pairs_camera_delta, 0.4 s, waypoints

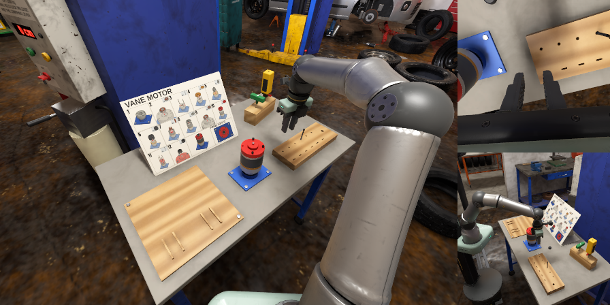R 221 -93 773, -3 69 72, 89 -31 33, 24. Base. Head 2 45. Camera 645, 0 -71 -71

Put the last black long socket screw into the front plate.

position x=+92 y=-32 z=+82 rotation rx=-1.5 ry=+21.0 rz=+19.1 | base forward=+0 left=+0 turn_left=+0.0 | head pan=-0.1 tilt=+0.0
